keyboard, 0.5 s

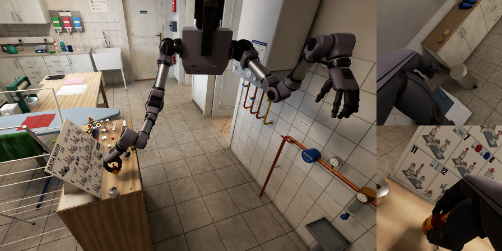R -386 761 672, 0 100 0, -97 0 -26, 24, tips 15 26 124, 22 65 125, 5 65 125, -11 40 60, -27 38 55. L 523 301 582, 0 100 0, 2 0 100, 96, tips 15 12 123, 26 -105 124, 5 -106 125, -16 -106 122, -40 -102 103. Base. Camera 831, 1 57 82, 100 -3 0

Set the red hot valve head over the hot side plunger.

R> a55 r43 w102 e17 j1 x16 thumb 0 5 -2 index 0 -3 -1 middle 0 -2 -1 ring 0 2 -3 little 0 1 -3
